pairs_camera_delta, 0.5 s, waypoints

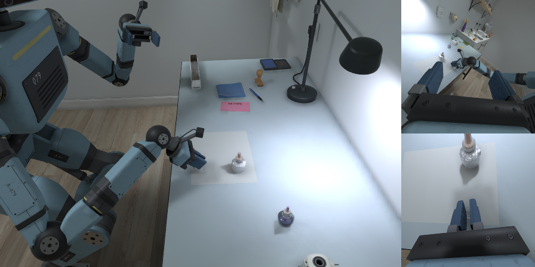R -3 94 1023, 72 47 50, 16 59 -79, 11. L -205 -338 1109, 47 58 -67, -85 10 -52, 94. Camera 739, -4 -79 -61

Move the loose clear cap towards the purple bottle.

R: position x=-1 y=+1 z=+1 rotation rx=+0.1 ry=-0.1 rz=-0.1 grip=+29 | L: position x=+0 y=+0 z=+0
